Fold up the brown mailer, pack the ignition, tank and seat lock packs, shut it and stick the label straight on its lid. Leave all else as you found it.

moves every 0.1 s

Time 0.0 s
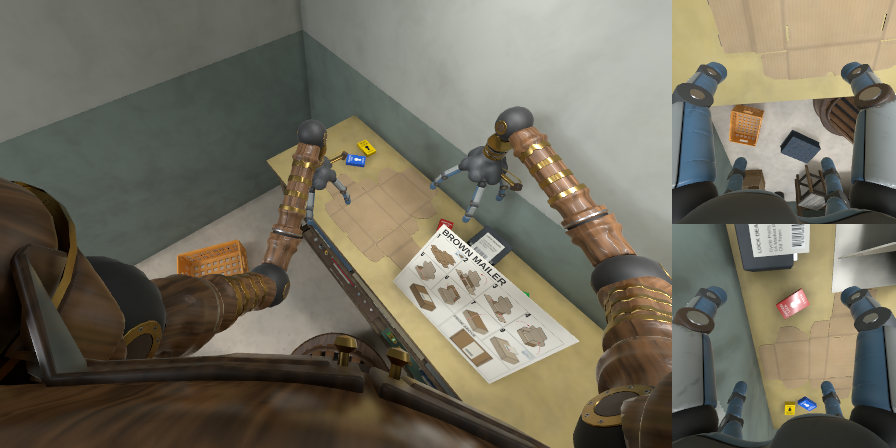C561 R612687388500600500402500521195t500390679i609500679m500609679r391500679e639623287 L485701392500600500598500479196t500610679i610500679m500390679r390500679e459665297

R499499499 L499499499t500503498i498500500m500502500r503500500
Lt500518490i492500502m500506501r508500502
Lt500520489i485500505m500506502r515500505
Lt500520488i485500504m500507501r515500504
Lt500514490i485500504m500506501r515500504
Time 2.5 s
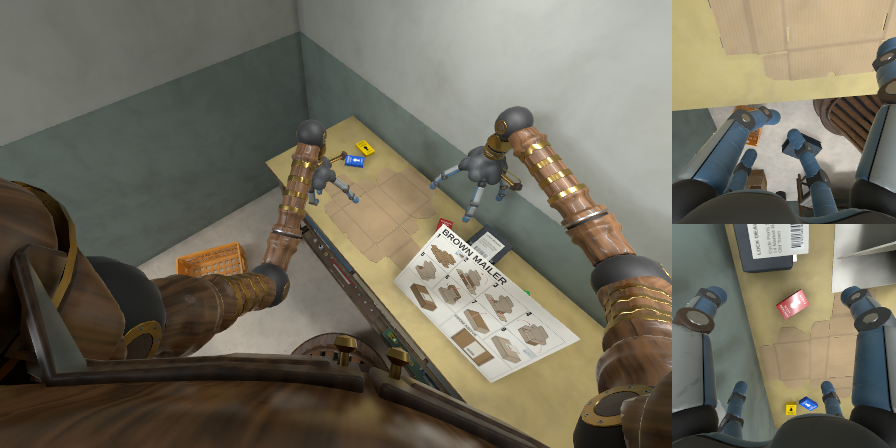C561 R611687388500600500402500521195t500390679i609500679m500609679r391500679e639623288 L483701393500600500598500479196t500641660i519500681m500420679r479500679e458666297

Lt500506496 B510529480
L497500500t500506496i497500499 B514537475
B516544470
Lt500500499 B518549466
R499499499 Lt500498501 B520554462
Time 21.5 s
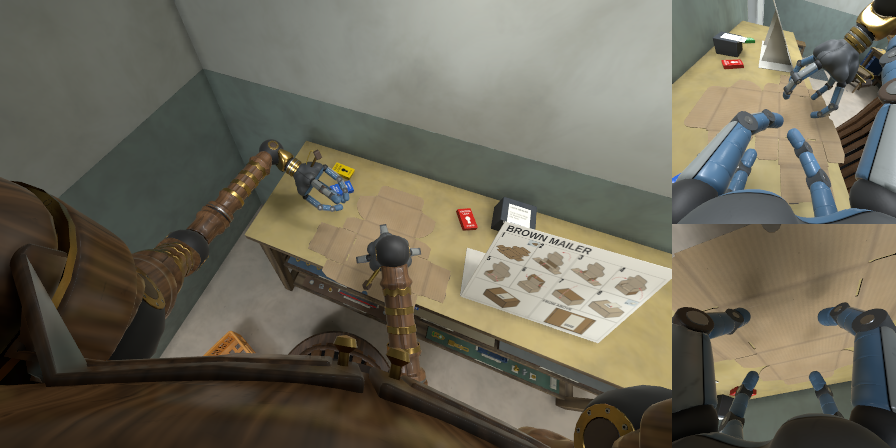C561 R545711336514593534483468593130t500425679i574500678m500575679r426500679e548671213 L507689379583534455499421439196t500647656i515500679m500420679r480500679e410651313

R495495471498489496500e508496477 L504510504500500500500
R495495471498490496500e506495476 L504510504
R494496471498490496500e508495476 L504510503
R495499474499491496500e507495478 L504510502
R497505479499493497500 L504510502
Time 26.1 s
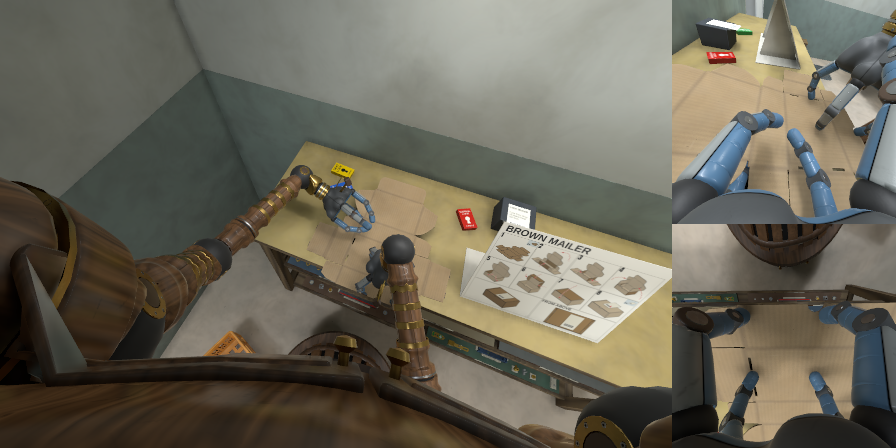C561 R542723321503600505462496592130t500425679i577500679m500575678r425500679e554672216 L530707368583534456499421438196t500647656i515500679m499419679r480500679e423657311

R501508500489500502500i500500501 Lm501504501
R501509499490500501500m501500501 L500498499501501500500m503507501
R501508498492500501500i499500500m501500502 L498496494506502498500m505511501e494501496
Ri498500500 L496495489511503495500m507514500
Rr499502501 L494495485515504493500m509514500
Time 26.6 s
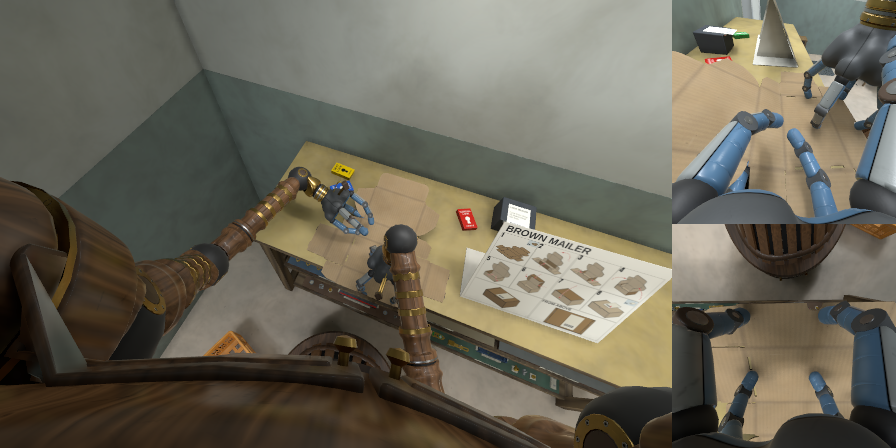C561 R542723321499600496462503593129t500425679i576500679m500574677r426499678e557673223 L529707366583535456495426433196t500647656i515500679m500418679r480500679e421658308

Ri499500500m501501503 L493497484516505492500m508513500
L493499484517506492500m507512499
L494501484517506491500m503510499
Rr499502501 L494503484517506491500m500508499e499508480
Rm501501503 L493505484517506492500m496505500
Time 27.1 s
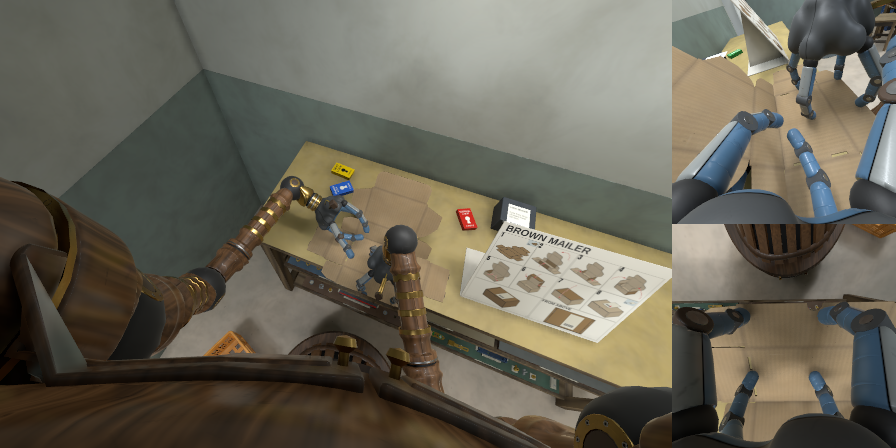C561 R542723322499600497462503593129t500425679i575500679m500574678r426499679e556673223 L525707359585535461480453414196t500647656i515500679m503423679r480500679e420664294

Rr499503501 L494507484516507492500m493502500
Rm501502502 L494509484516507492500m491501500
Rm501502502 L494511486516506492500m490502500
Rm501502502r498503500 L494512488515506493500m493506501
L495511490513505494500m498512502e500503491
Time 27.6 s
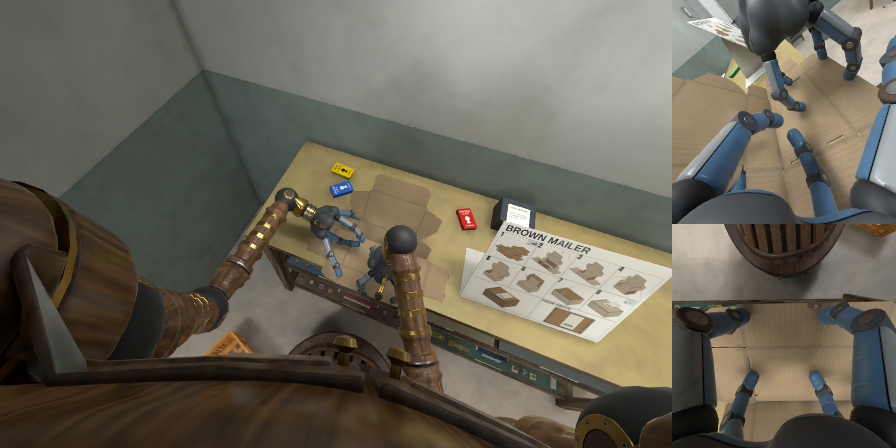C561 R542723322499600497462502593129t500425679i575500679m500574679r426500679e556673223 L521713352587534463465489407196t500647656i515500679m494413678r480500679e423668284

Rm501502502 L496511492511504495500m505514501e499502494
L497511494507503495500m510515501e501501498
Rm501503502 L499510495503503495500m510515501e503500502
L500507496m510515500
Rr499501500 Lr489499504
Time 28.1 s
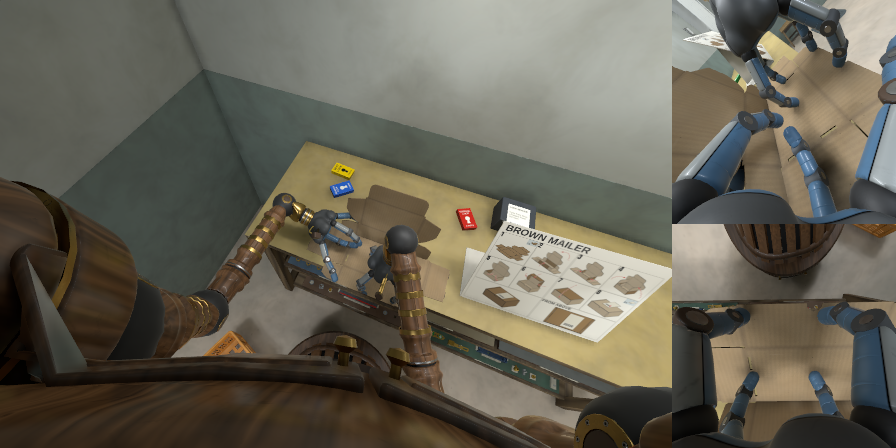C561 R542723322499600497462502593129t500425679i575500679m500574679r425501679e557673223 L519716352587533464462501408196t500647656i515500679m503422679r488501676e423669282

Lm505510499r489498504
Rr499500499 Lm501507499
Rm501503501 Lm498503499r489497504
Rm502504501r499500500 Lm494500499
Rr500499500e500501511
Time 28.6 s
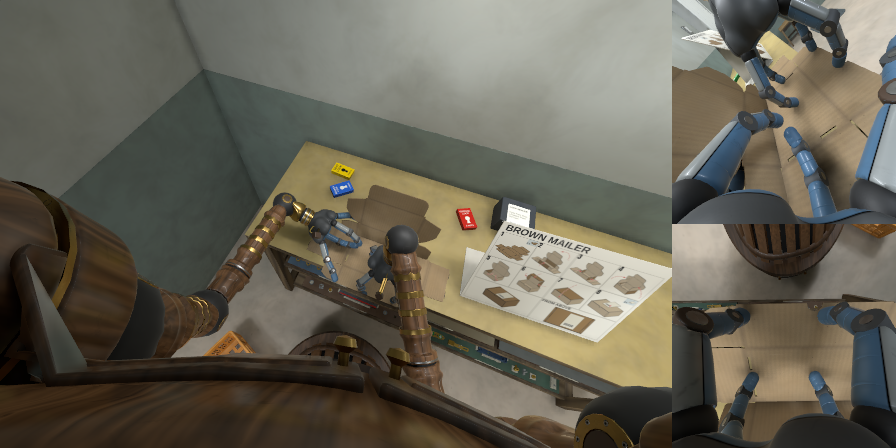C561 R542723322499600497462502593129t500425679i575500679m500574679r424501678e556673223 L519716352587534464462501408196t500647656i515500679m501420678r486500677e423669282

Rr501499501
Re496500510 L502505497
Rr501498501
Re496500509
Rm501504502e494500509
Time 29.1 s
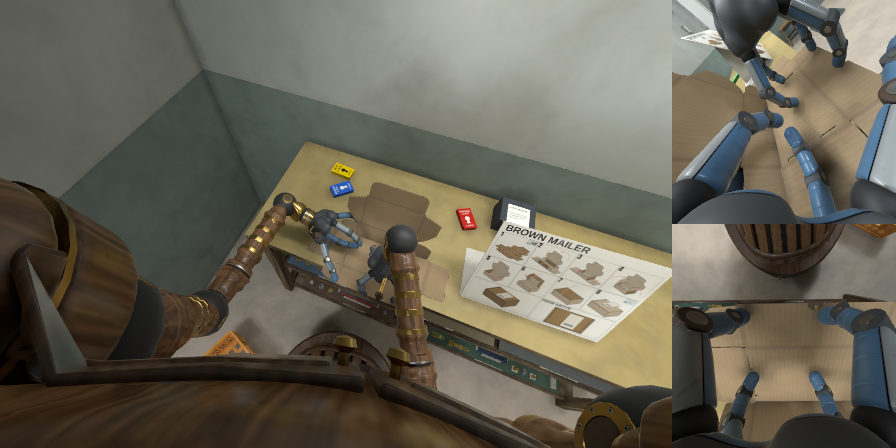C561 R542723322499600497462503593130t500425679i575500679m500574678r425501679e552673223 L519716352587534464462501408196t500647656i515500679m499418678r486500677e423669282

hold
Rr501497500e496501509
Re493500509
Rm501505502e494500509
Re496500509
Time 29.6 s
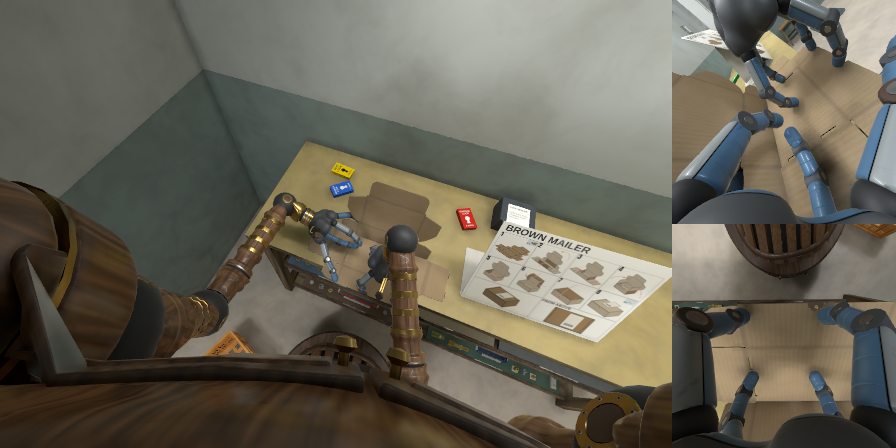C561 R543723322499600497462503592130t500425679i575500679m500575679r425500679e546672223 L520716352587534464462501408196t500647656i515500679m499418678r486500677e423669282

Re495500510
Re494500510
Re494500510
Re494499510
Re493499510
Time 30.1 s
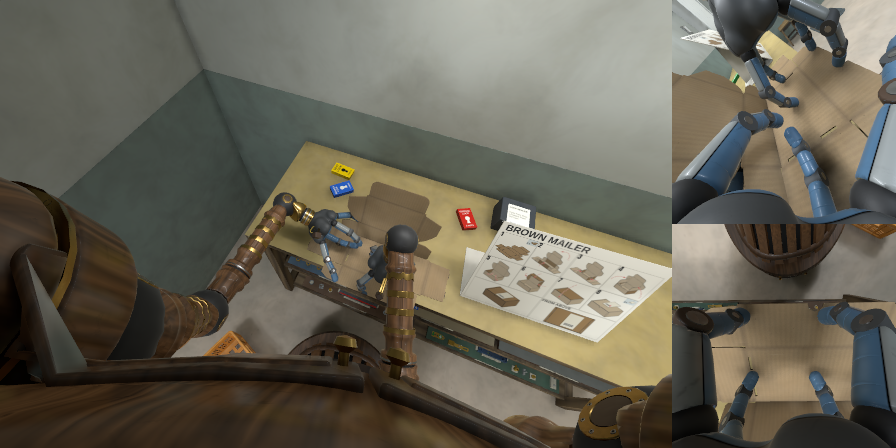C561 R543723322499600497462502592130t500425679i575500679m500575679r425500679e539671222 L520716352587534464462501408196t500647656i515500679m499418678r486500677e423669282

Re492499510
Re490498510
Re489498511
Re488497511
Re487497511
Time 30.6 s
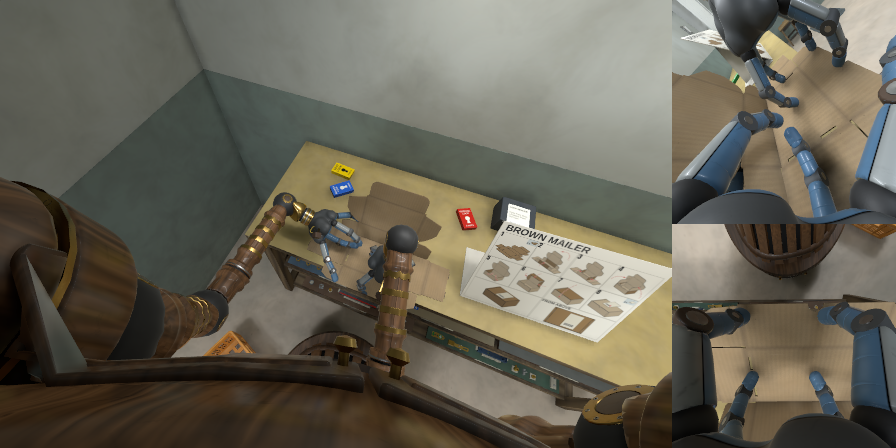C561 R543723322499600497462502592130t500425679i575500679m500575679r425500679e529668223 L520716352587534464462501408196t500647656i515500679m499418678r486500677e423669282

Re486496512
Re485495512
Re484494513
Re483493514
Re483493514
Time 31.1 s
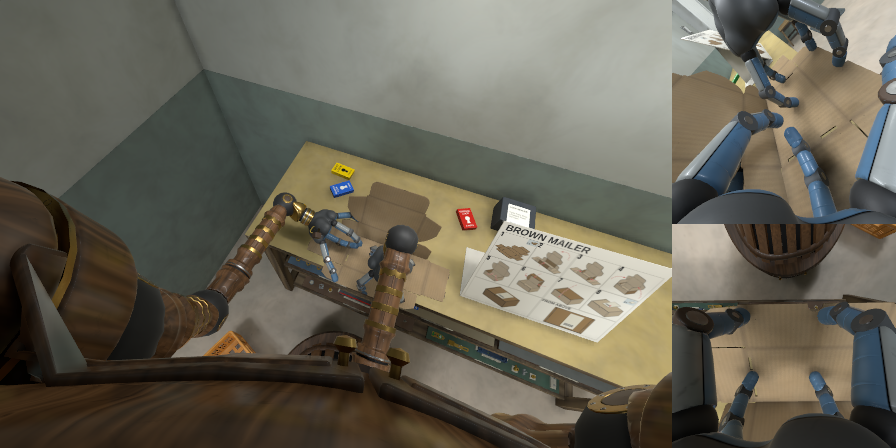C561 R543723322499600497462502592130t500425679i575500679m500575679r425500679e517663224 L520716352587534464462501408196t500647656i515500679m499418678r486500677e423669282

Re482492515
Re481491516
Rr501499501e481490517
Re481489517
Re481489518
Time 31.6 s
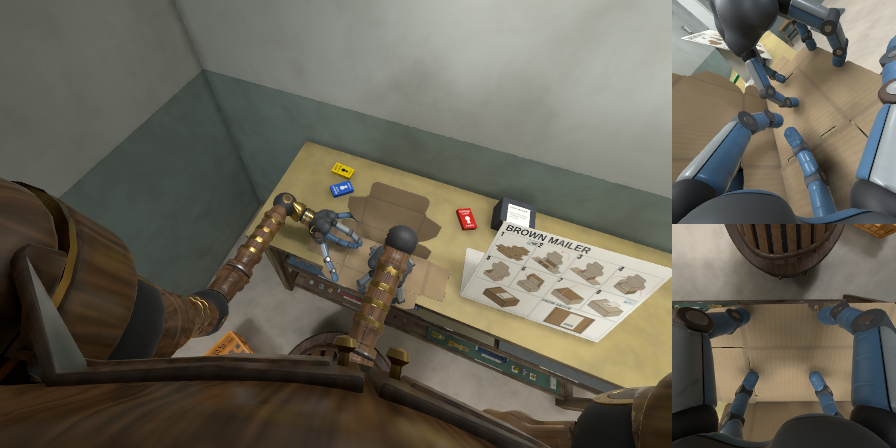C561 R543723322499600497462502592130t500425679i575500679m500575679r425500679e505656228 L520716352587534464462501408196t500647656i515500679m499418678r486500677e423669282

Rm502504503e481488519
Re482487520
Re482486520
R500510498m502504502e482486521
Rr501500500e483485522
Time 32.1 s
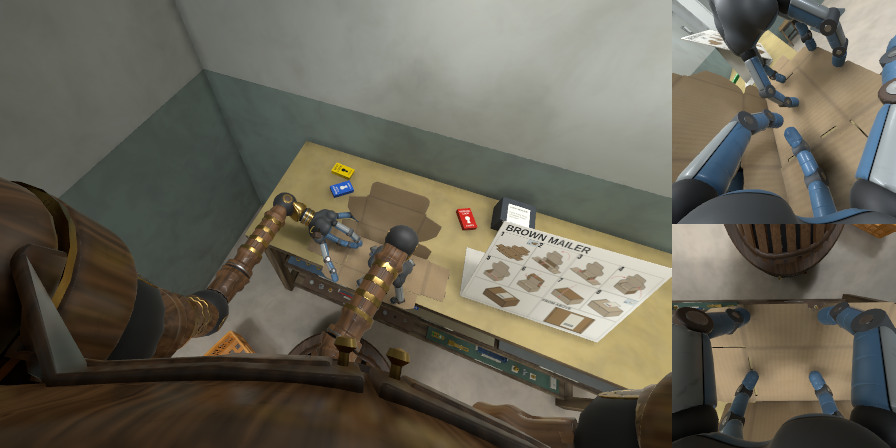C561 R543723322499600498462502593130t500425679i575500679m500575680r425499679e493648234 L520716352587534464462501408196t500647656i515500679m499418678r486500677e423669282

Re484485523
R500505496m502504501e489488518
R500497493e494494510
R502490487r500500499
R503484481m502500500
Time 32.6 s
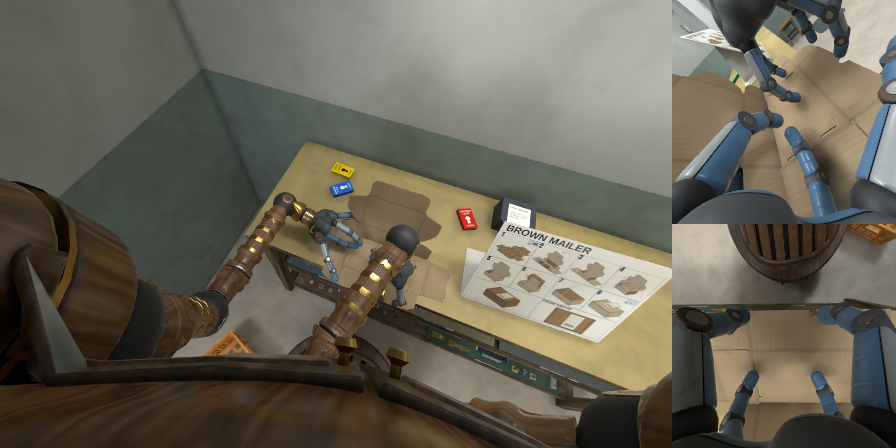C561 R543720319499600494462505592134t500425679i575500679m502579680r426500679e487642236 L520716351587534464462500408196t500647656i515500679m499418678r487501677e423669281

R503483479m499497499
R503486481e490489495
R503491488m498497499e489488501
R501497495e494494503
R501500499
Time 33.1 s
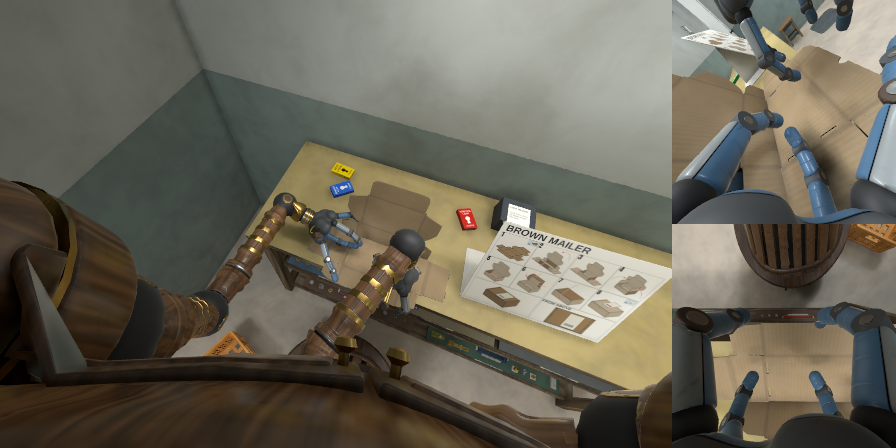C561 R544714311500600492462507592130t500425679i575500679m500575679r426500678e483638233 L520716351587534464462500408196t500647656i515500679m499418678r486500677e423669281

hold
hold
hold
hold
R500501499
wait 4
R501500500
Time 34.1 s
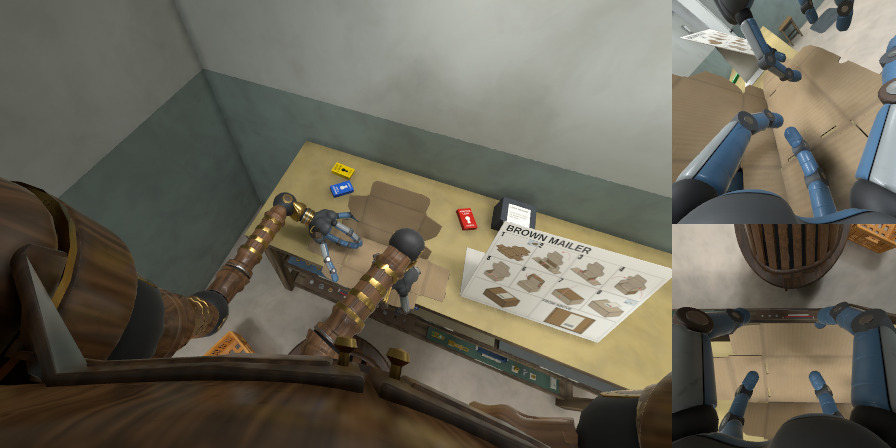C561 R544714311500600492462508592130t500425679i575500679m500575679r426500678e483638234 L520716351587534464462500408196t500647656i515500679m499418678r486500677e423669281

hold
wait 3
R501500500
R502499502501501500500
R503499505502501499500e504504500
R504498507502501499500e507506499
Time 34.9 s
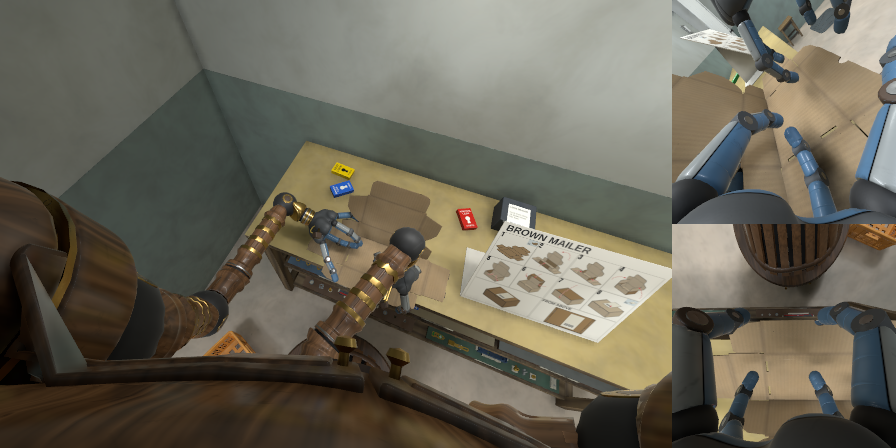C561 R544714312500600493463507593130t500425679i575500679m500575679r426500678e483639234 L520716351587534464462500408196t500647656i515500679m499418678r486500677e423669281

R506498508502501499500e508507501
R507497509503502500500e508508502
R507497511504502500500e509510501
R507496513504502499500e511511501
R507495515504502499500e512511501
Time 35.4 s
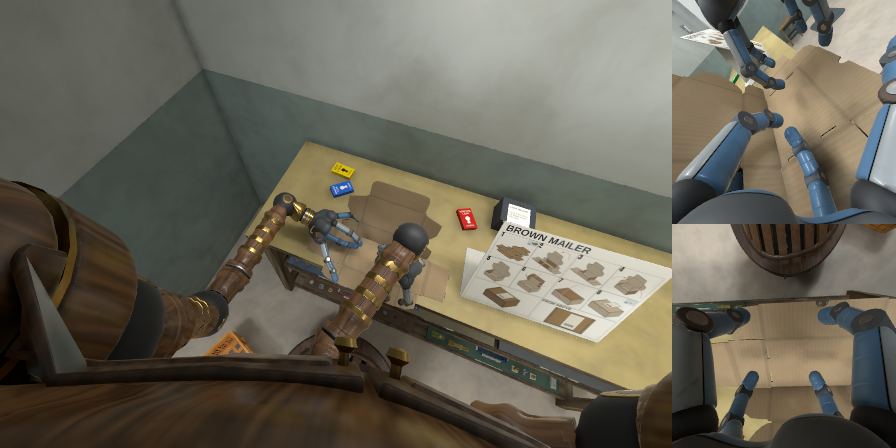C561 R547713319502600498466502594130t500425679i575500679m500575679r426500678e488643234 L520716351587534464462500407196t500647656i515500679m499418678r486500677e423669281

R508495516505503499500e514512502
R508494518505503499500e515513501
R509493518505502499500e517515502
R509492519506502500500e519515502
R508492519506503500500e520515501
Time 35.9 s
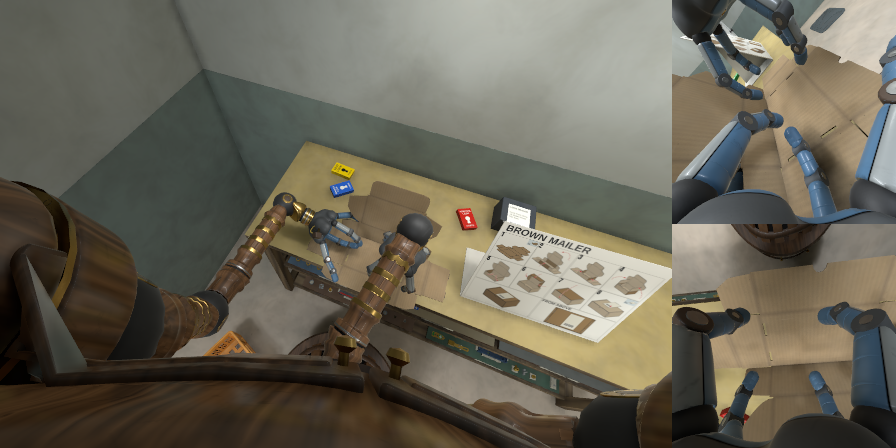C561 R552709330504600507471495595130t500425679i575500679m500575679r426500678e497651236 L520716351587534464462500408196t500647656i515500679m499418678r486500677e423669281

R507491520506502499500e522515501
R507491520506502499500e523516501
R507490520507502500500e525516502
R506490520507502501500e526516502
R505490519506501501500e528516503
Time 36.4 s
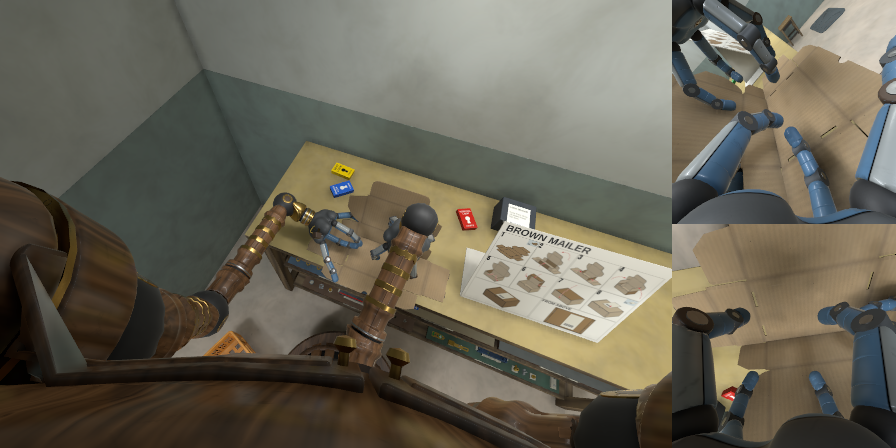C561 R554705340506598516474485596130t500425679i575500679m500575679r426500678e510660237 L520716351587534464462500408196t500647656i515500679m499418678r486500677e423669281

R503490518505501500500e530515503
R503490517505501500500e531514502
R502491516506501501500e532514502 Lm503507502r492499503
R500492514505500501500m499503500e533513503 Lm506511502r491498503
R499492513504500501500e534512503 Lm508512501r492497502
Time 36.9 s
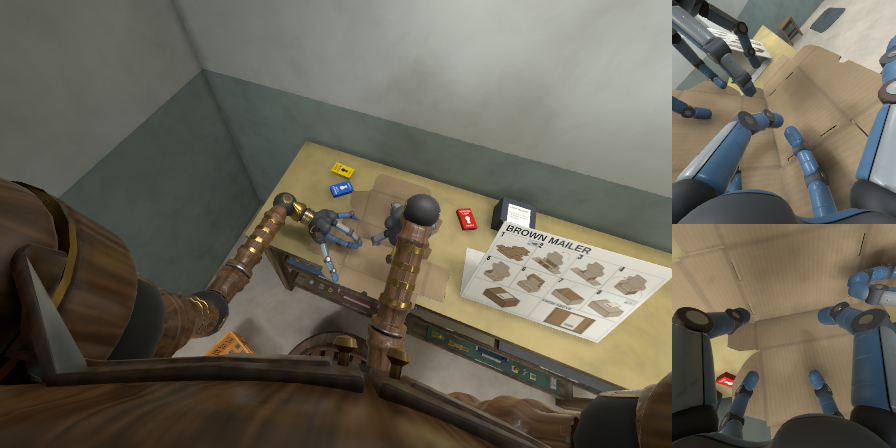C561 R555699351506596526476476594128t500425679i575500679m501573679r426500678e527667238 L519716351587534464462500407196t500647656i515500679m498412678r487501677e423669281

R499493511504500501500m499504499e536511504 Lm510515501r492495502
R498495509e537510504 Lm510515501r492494502
R497496507502499501500m499505500e537508504 Lm510515500r491493502
R498498504m499506500e538507504
R496498503501499502500e538506504
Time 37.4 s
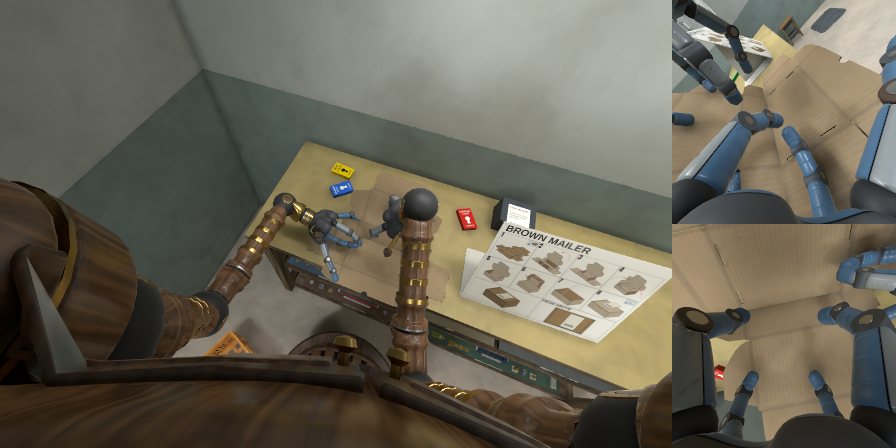C561 R553696356505595530476472593128t500425679i575500679m500573678r426500678e547672240 L519716351587534465463499407196t500647656i515500679m500413678r491500674e423669281

R495498502501499501500m499506500e538504504
R494498500501499500500e538503503
R490497498502498500500m499505501e537502503
R486495497503497501500e535500502
R483494495503497501500e534499503
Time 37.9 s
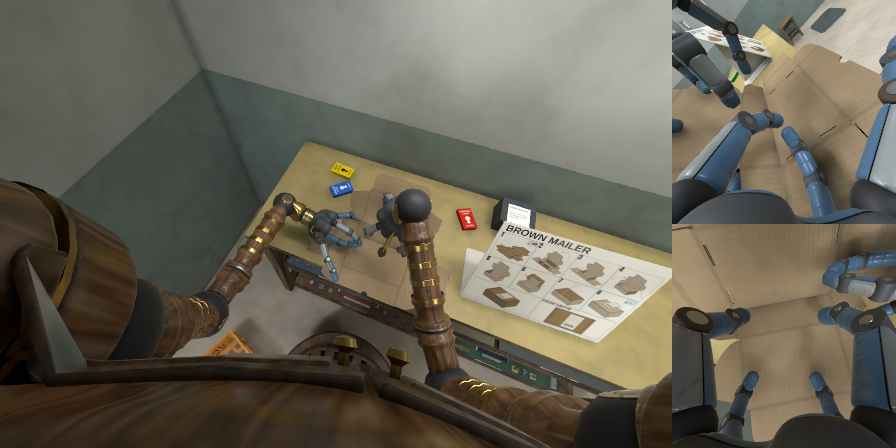C561 R547694357504594534474469591132t500425679i575500679m500577679r426500678e568674243 L519716351587534465463499407196t500647656i515500679m502415678r491499673e423669281

R485497492502497500500e534497503
R484500489501496501500e532496503
R485502487500496501500m500501500e532495503
R486503484500497501500m500499500e531495503 Lm496503501r486502507
R488505481499497501500e530494503 Lm493504501r486503507
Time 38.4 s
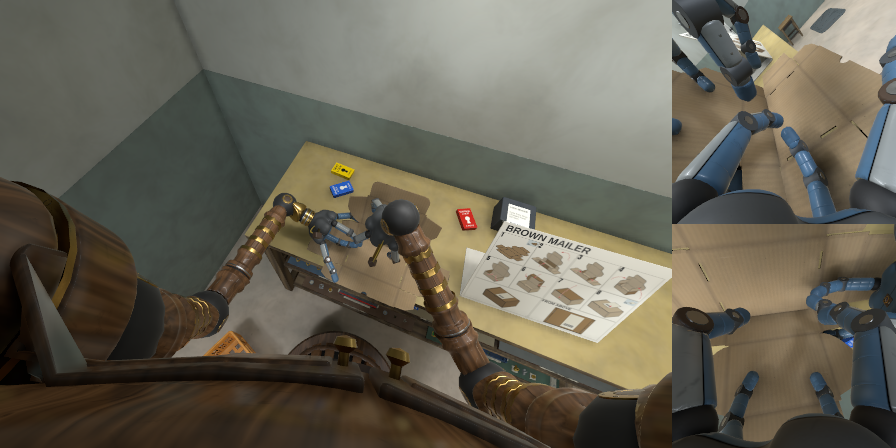C561 R539694351503593536469467589133t500425679i575500679m499578679r426500678e587671244 L519716351587534464463499407196t500647656i515500679m503419679r491499674e423669281

R490508479498497500500m500497500e530493503 Lm490504501r486504507
R491509478497497500500e528492503 Lm492508500r486502506
R493509476497497500500m501498500e527491503 Lm496511500r488500505
R495510475497497500500e526491503 Lm503511500r490496503
R497511475496498500500e524491503
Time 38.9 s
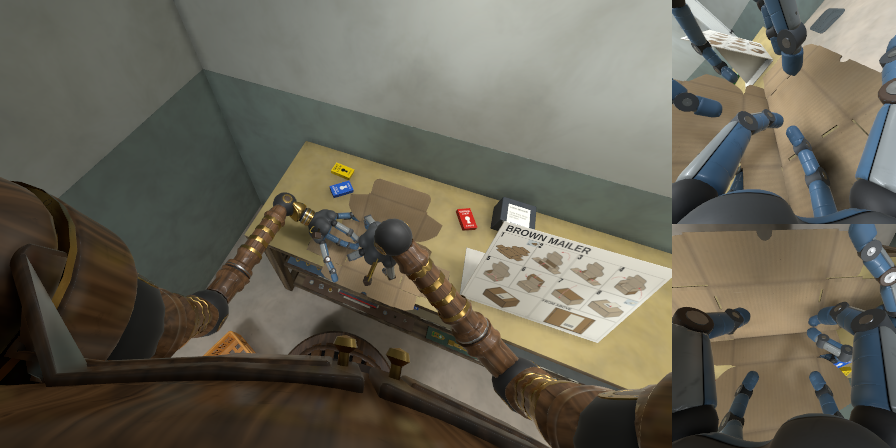C561 R535699338502594533464470588131t500425679i575500679m500575679r426500678e603666246 L519716351587534464462501408196t500647656i515500679m495419679r485503678e423669281

R499511475495498500500e522490503
R501510475495499499500e521490503
R502510475496499499500e520491503
R502511476496499499500e519491502
R504510477495499499500e517491502
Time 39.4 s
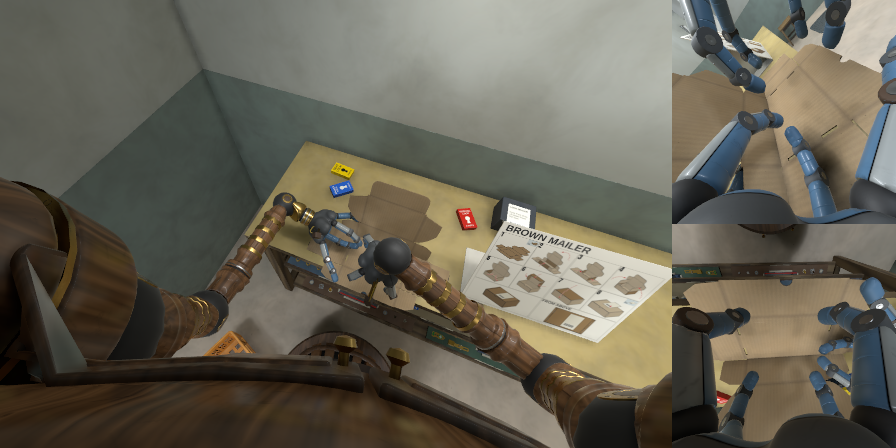C561 R535705325503596526462477590131t500425679i575500679m500575679r426500678e615661248 L519716351587534464462500408196t500647656i515500679m496420679r486501677e423669281

R504508478495499499500e515491502
R505508480496500499500e514492502
R505507482497500499500e513493502
R505506483497500499500e511494502
R505505485497500499500e509494502
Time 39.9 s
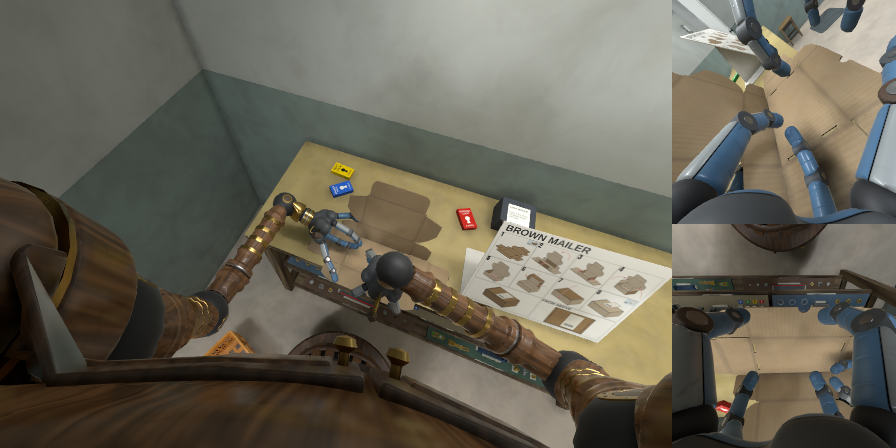C561 R538710314505598520461484591131t500425679i575500679m500575679r426500678e623656249 L519716351587534464462500407196t500647656i515500679m496420679r486501677e423669281

R504504487497500499500e507495501
R504504490497500499500e505496501
R503503492e504497501
R501501494e503498501
R501500496499500500500
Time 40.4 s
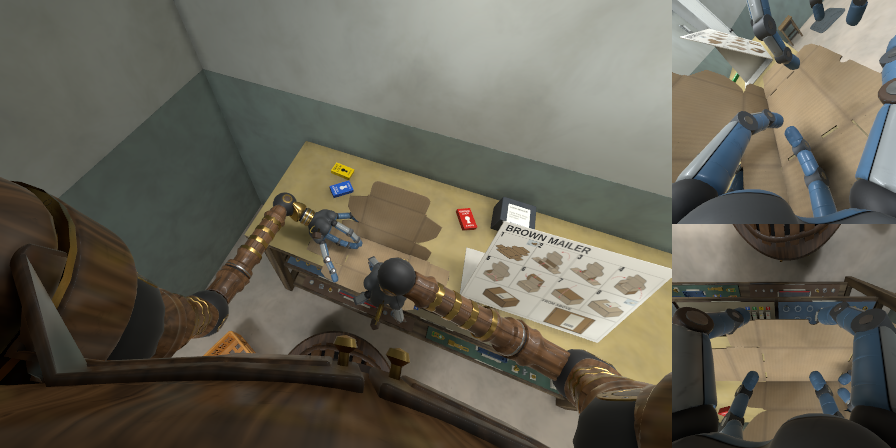C561 R540712309506598517461487591131t500425679i575500679m500575679r426500678e626654249 L519716351587534464462500407196t500647656i515500679m496420679r486501677e422669281

hold
R500500500
hold
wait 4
R499499499
hold
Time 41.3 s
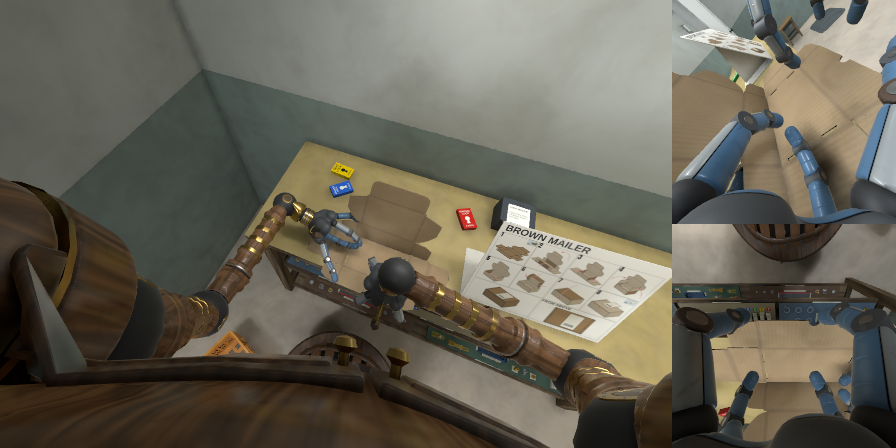C561 R540712309506599516461488591131t500425679i575500679m500575679r426500678e626654249 L519716351587534464462500407196t500647656i515500679m496420679r486501677e423669281

hold
R499501500
R495510500502500499500
R491519500504501498500
R491527499510501496500
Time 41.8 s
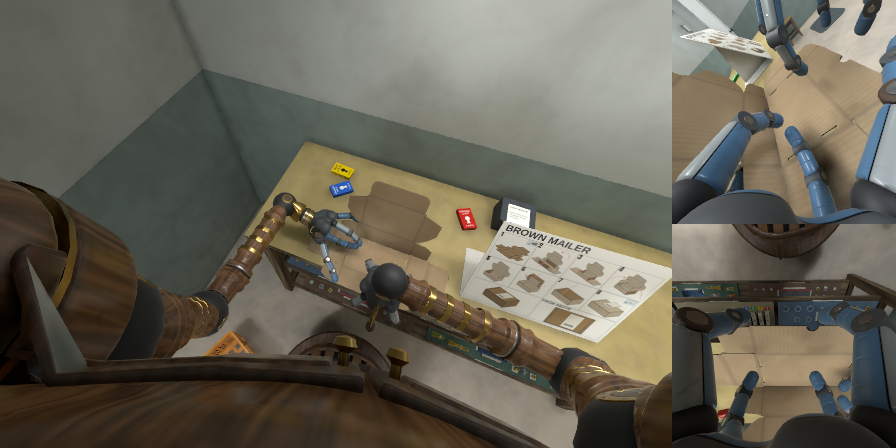C561 R537717309509598520462485591130t500425679i575500679m500575679r426500678e625655250 L519716351587534464462500407196t500647656i515500679m496420679r486501677e422669281

R493530499514500494500 L501503496
R500525504513500495500
R505517511509500497500
R509508518503500499500
R510502522498500501500e501499500
